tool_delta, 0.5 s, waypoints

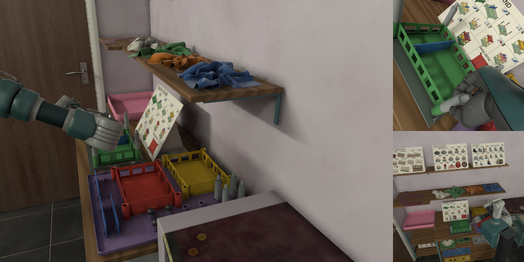R -436 555 1186, 1 100 2, 61 -2 79, 14, tips 14 32 124, 20 62 126, 4 61 125, -13 55 121, -28 57 109. Base. Camera 679, 0 38 92, 100 -1 0

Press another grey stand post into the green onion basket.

R499501498500500500486t503525491i500485495m500493497r500500500l500500500 B500500500
